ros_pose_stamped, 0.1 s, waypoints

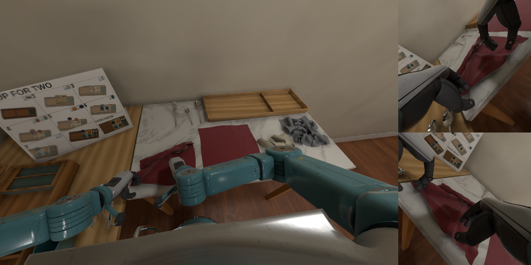R 322 55 879, 0 10 -99, 98 21 3, 25, tips 15 27 124, 21 66 126, 4 67 125. L 295 214 873, 0 -7 -100, -99 17 -1, 24, tips 15 -27 125, 21 -67 125, 4 -67 126. Base. Camera 127 -9 1402, 60 -8 -79, -13 -99 0
right_pose: {position: {x: 0.3219, y: 0.0548, z: 0.8789}, orientation: {x: -0.628, y: -0.776, z: -0.042, w: 0.031}}
right_gripper: {position: 0.0251}
right_thumb: {thumb_x: 0.0150, thumb_y: 0.0266, thumb_z: 0.1242}
right_index: {index_x: 0.0212, index_y: 0.0665, index_z: 0.1256}
right_middle: {middle_x: 0.0039, middle_y: 0.0669, middle_z: 0.1253}
left_pose: {position: {x: 0.2946, y: 0.2142, z: 0.8734}, orientation: {x: 0.643, y: -0.765, z: 0.025, w: 0.023}}
left_gripper: {position: 0.0244}
left_thumb: {thumb_x: 0.0151, thumb_y: -0.0275, thumb_z: 0.1246}
left_index: {index_x: 0.0208, index_y: -0.0671, index_z: 0.1253}
left_middle: {middle_x: 0.0040, middle_y: -0.0667, middle_z: 0.1255}
base: {forward: 0.0000, left: 0.0000, turn_left: 0.000}

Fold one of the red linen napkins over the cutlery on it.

right_pose: {position: {x: 0.3232, y: 0.0543, z: 0.8828}, orientation: {x: -0.629, y: -0.776, z: -0.042, w: 0.031}}
right_gripper: {position: 0.0246}
right_thumb: {thumb_x: 0.0152, thumb_y: 0.0262, thumb_z: 0.1242}
right_index: {index_x: 0.0212, index_y: 0.0668, index_z: 0.1256}
right_middle: {middle_x: 0.0039, middle_y: 0.0663, middle_z: 0.1253}
left_pose: {position: {x: 0.2943, y: 0.2143, z: 0.8731}, orientation: {x: 0.646, y: -0.762, z: 0.024, w: 0.022}}
left_gripper: {position: 0.0242}
left_thumb: {thumb_x: 0.0151, thumb_y: -0.0266, thumb_z: 0.1246}
left_index: {index_x: 0.0208, index_y: -0.0673, index_z: 0.1253}
left_middle: {middle_x: 0.0041, middle_y: -0.0659, middle_z: 0.1255}
base: {forward: -0.0002, left: 0.0001, turn_left: 0.000}
